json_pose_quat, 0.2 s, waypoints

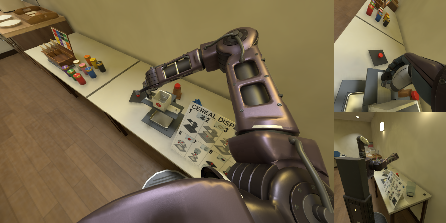R 554 -31 180, 0 0 -100, 98 21 0, 20, tips 13 18 105, 19 51 104, 4 50 103, -9 36 47, -18 35 42. Base. Camera 119 -21 636, 55 -14 -83, -25 -97 0
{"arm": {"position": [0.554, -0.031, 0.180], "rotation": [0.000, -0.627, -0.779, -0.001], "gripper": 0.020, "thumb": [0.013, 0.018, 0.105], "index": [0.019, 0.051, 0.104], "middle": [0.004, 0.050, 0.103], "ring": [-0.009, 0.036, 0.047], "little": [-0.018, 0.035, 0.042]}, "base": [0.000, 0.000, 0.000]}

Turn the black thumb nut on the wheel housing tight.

{"arm": {"position": [0.560, -0.028, 0.183], "rotation": [0.000, -0.630, -0.776, -0.001], "gripper": 0.006, "thumb": [0.014, 0.050, 0.093], "index": [0.018, 0.043, 0.101], "middle": [0.004, 0.043, 0.100], "little": [-0.018, 0.034, 0.043]}}
